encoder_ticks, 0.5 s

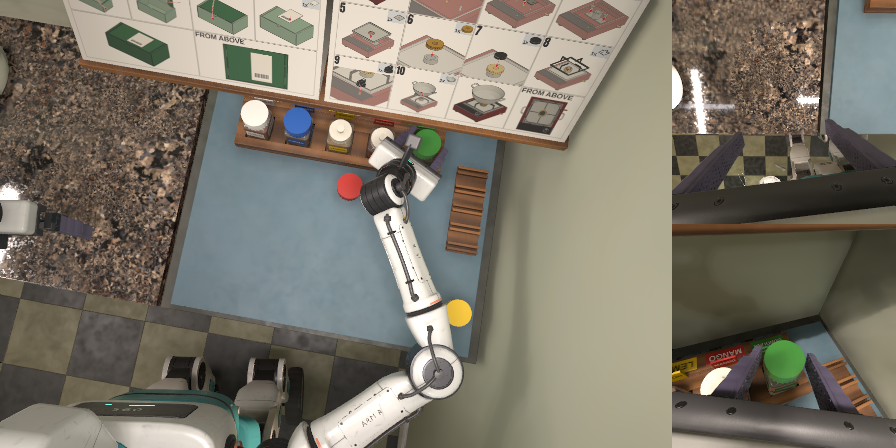R joints 95 59 -93 80 52 -68 64, 663 -518 132, 58 -42 -69, -59 -81 0, 69. L joints 117 34 -81 87 -67 114 -120, 440 175 279, 0 0 -100, 0 -100 0, 128. Torso joints 370. Base. Camera 332 -328 1158, 15 0 -99, 2 -100 1
3131,2723,993,2961,2639,1270,2777,69,3375,2437,1129,3039,1282,3348,679,128,370,0,0,2048

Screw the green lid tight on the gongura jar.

3096,2837,1047,2869,3076,1501,2040,69,3374,2438,1128,3042,1281,3346,680,128,372,0,0,2048
